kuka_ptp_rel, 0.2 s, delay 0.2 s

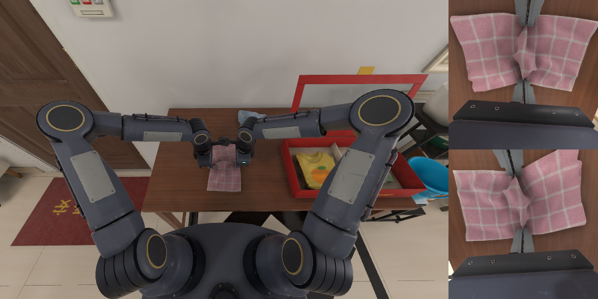R joints 9 46 37 108 -52 51 -30, 422 -59 14, 0 12 -99, 100 0 0, 2. L joints 18 51 50 110 -62 58 -22, 417 62 13, 0 -12 -99, -100 -1 0, 2. Torso joints 426. Base. Head 0 54. Camera 45 0 650, 58 0 -81, 0 -100 0

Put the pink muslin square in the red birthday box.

R: PTP_REL {A1 0.19, A2 -0.99, A3 0.97, A4 -0.21, A5 1.26, A6 1.00, A7 -0.91}
R: GRIP(0.0)
L: PTP_REL {A1 -0.03, A2 -0.95, A3 0.86, A4 -0.33, A5 1.29, A6 0.94, A7 -0.61}
L: GRIP(0.3)
